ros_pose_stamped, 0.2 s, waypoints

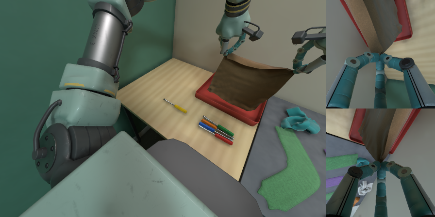R 605 -82 300, 44 7 -89, 90 -6 44, 0, tips 0 -8 148, 6 4 148, -5 5 148. L 606 146 288, 45 -6 -89, -89 -7 -44, 0, tips 0 6 146, 8 -5 145, -4 -4 146. Base. Camera 85 49 482, 49 41 -77, 64 -77 0
right_pose: {position: {x: 0.6051, y: -0.0815, z: 0.2996}, orientation: {x: 0.701, y: 0.675, z: 0.190, w: 0.132}}
right_gripper: {position: 0.0000}
right_thumb: {thumb_x: 0.0000, thumb_y: -0.0081, thumb_z: 0.1481}
right_index: {index_x: 0.0061, index_y: 0.0041, index_z: 0.1475}
right_middle: {middle_x: -0.0050, middle_y: 0.0050, middle_z: 0.1479}
left_pose: {position: {x: 0.6062, y: 0.1459, z: 0.2875}, orientation: {x: -0.708, y: 0.667, z: -0.189, w: 0.136}}
left_gripper: {position: 0.0000}
left_thumb: {thumb_x: 0.0000, thumb_y: 0.0062, thumb_z: 0.1460}
left_index: {index_x: 0.0084, index_y: -0.0051, index_z: 0.1454}
left_middle: {middle_x: -0.0038, middle_y: -0.0035, middle_z: 0.1464}
base: {forward: 0.0000, left: 0.0000, turn_left: 0.000}

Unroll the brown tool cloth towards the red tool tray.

right_pose: {position: {x: 0.6250, y: -0.0792, z: 0.2994}, orientation: {x: 0.697, y: 0.672, z: 0.202, w: 0.145}}
right_gripper: {position: 0.0099}
right_thumb: {thumb_x: 0.0000, thumb_y: 0.0088, thumb_z: 0.1390}
right_index: {index_x: -0.0127, index_y: -0.0071, index_z: 0.1351}
right_middle: {middle_x: 0.0134, middle_y: -0.0076, middle_z: 0.1344}
left_pose: {position: {x: 0.6268, y: 0.1489, z: 0.2872}, orientation: {x: -0.704, y: 0.665, z: -0.199, w: 0.151}}
left_gripper: {position: 0.0023}
left_thumb: {thumb_x: 0.0000, thumb_y: -0.0064, thumb_z: 0.1388}
left_index: {index_x: -0.0058, index_y: 0.0036, index_z: 0.1358}
left_middle: {middle_x: 0.0125, middle_y: 0.0069, middle_z: 0.1345}
